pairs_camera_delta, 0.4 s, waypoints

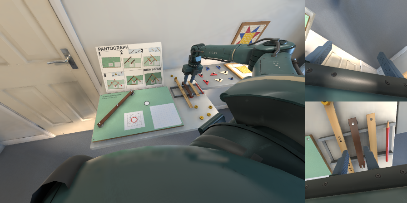R 244 -138 725, 0 66 75, 98 -16 14, 36. L -531 116 169, 0 66 75, -82 43 -38, 110. Base. Head -35 49. Camera 533, 0 -66 -75

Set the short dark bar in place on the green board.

R: position x=+5 y=+33 z=+41 rotation rx=+0.0 ry=+0.7 rz=+0.8 | L: position x=+0 y=+0 z=+0 | base forward=+0 left=+0 turn_left=+0.0
